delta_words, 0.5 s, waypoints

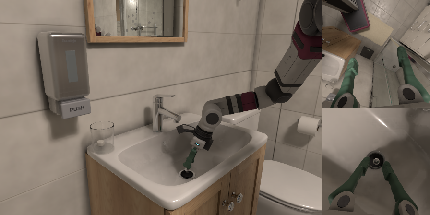R 110 446 786, -32 94 14, 39 0 92, 32. L 185 31 77, 0 100 0, 0 0 -100, 100. Camera 1208, 0 28 96, 100 0 0

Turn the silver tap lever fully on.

R left 3 up 171 near 3 tipaway 6 cw 13 tipleft 8 open 8 L right 0 tipaway 0
